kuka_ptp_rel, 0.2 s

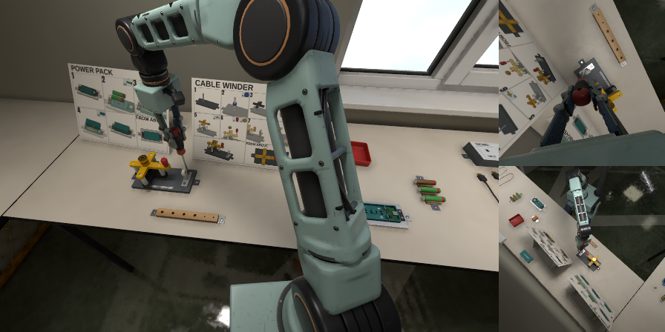R joints -13 36 35 76 -20 74 -12, 494 321 994, -1 0 -100, -86 50 1, 30. Torso joints 294. Base. Camera -3 130 1427, 65 -4 -76, -6 -100 0

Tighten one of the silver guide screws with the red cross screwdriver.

PTP_REL {A1 3.32, A2 1.72, A3 6.11, A4 -0.11, A5 -3.94, A6 1.02, A7 -23.21}
GRIP(1.5)
